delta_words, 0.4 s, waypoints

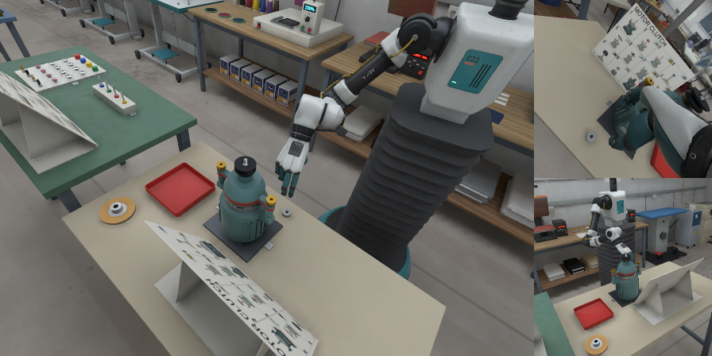R 124 590 559, -1 100 -1, -38 -1 -93, 65, tips 15 7 125, 24 86 126, 6 87 126, -10 41 65, -21 39 59. Base. Camera 770, 6 71 70, 100 -8 0

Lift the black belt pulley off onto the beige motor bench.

R left 44 up 112 near 27 cw 10 open 1t500500500i500500500m500500500r500499501l500500501 B500500500
